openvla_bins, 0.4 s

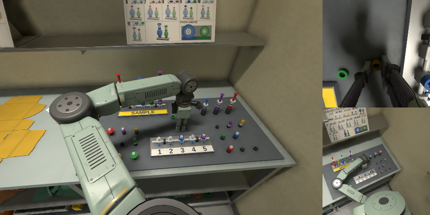R 91 89 653, 0 74 67, 7 67 -74, 21. Base. Camera 536, 0 -74 -67

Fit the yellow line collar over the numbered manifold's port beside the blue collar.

125 105 100 128 128 128 36 128 128 128
